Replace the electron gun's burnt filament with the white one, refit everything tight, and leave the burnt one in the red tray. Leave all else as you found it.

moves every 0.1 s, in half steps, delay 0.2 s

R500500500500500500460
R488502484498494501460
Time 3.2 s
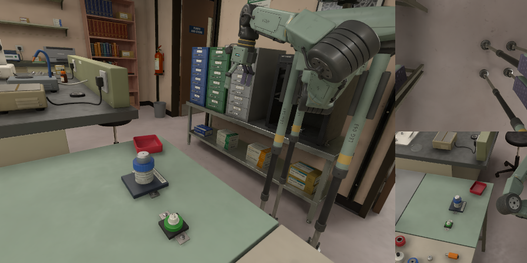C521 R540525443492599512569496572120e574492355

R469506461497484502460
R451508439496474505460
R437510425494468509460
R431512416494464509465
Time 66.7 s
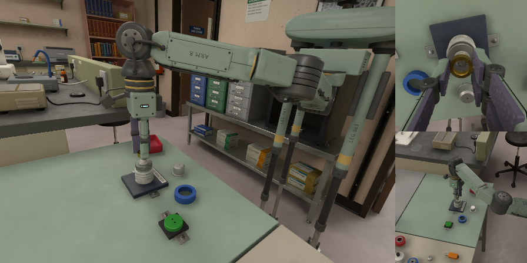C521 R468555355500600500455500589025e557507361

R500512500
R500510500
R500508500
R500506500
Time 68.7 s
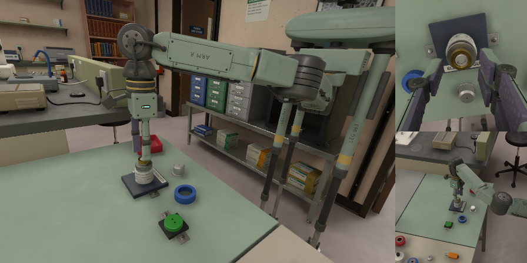C521 R470553357500600500455500590050e560506359

R581508552
R570538545
R555562534
R530570520e522536479
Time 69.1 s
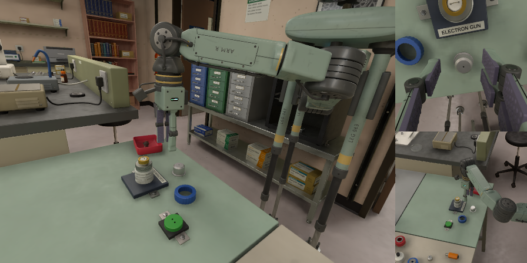C521 R486555367499600499455501590050e575504350

R512562509
R501536502
R502512499
hold
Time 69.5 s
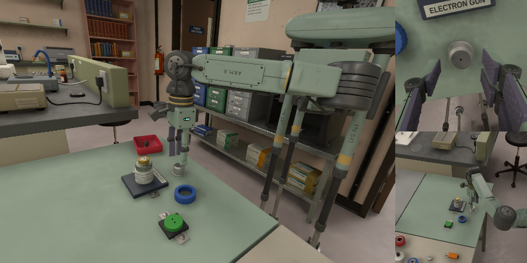C521 R490566370500600500455500589050e577509347

R500500500
R500504500
R500518500
R499534498
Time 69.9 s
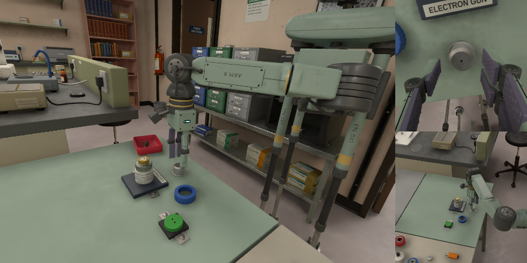C521 R490567370500600500455500589050e577510347

R499540498
R500534500
R501520502
hold
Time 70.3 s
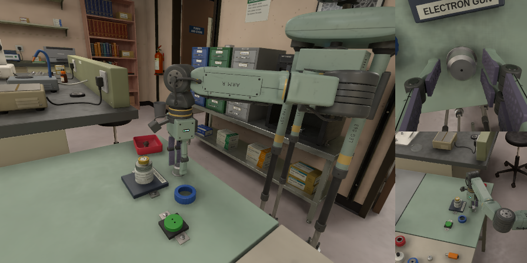C521 R490575370500600500455500589050e577513347

R500500500
R500498500500500500460
R500498500500500500460
R500500500500500500460
R500500500500500500460
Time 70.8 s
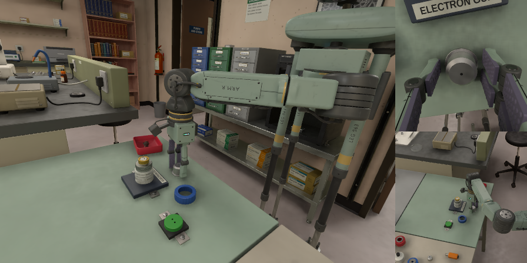C521 R490575370500600500455500589047e577514346

R500500500500500500463
hold
hold
hold
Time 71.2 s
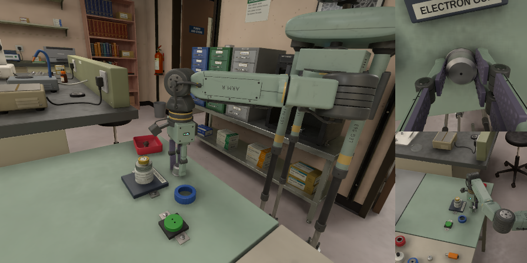C521 R490575370500600500455500589033e577514346

R500494500
R500466500
R499434498
R495408496
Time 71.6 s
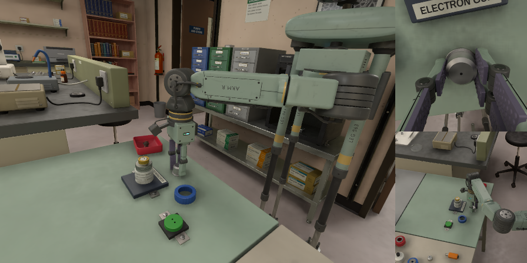C521 R490574370500600500455500589032e577512347

R483398490
R458418474
R431444456
R413474445
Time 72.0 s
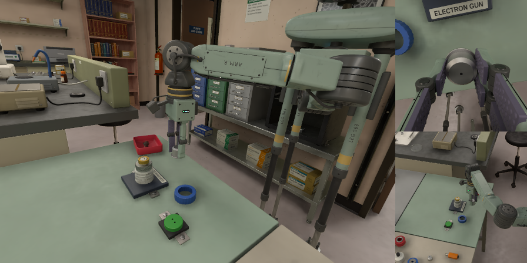C521 R487555368500600500455500589032e574504351

R413496442
R438522459
R466540478
R488532491
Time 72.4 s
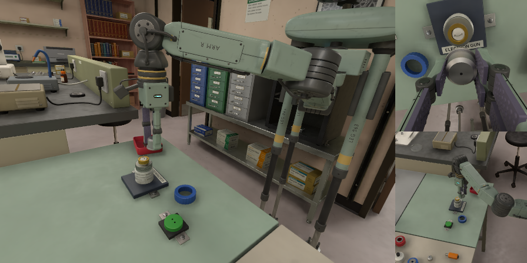C521 R470550357501600501455500589032e558505361

R498512497
hold
R500502500
hold
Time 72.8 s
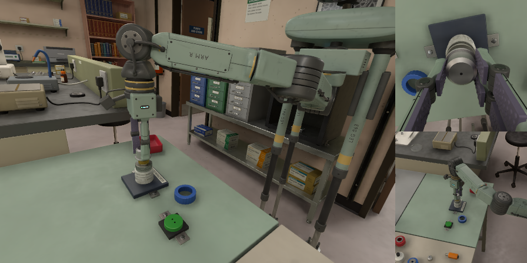C521 R468555355500600500455500589032e557507361

hold
R500500500
R500504500
R500508500500492500500
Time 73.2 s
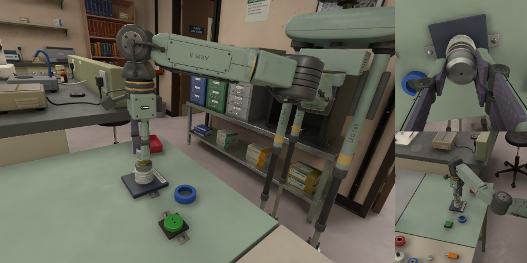C521 R468556355500600500455500589032e557507361

R500508500500478500500
R500506500500468500500
R500504500500464500500
R500504500500462500500
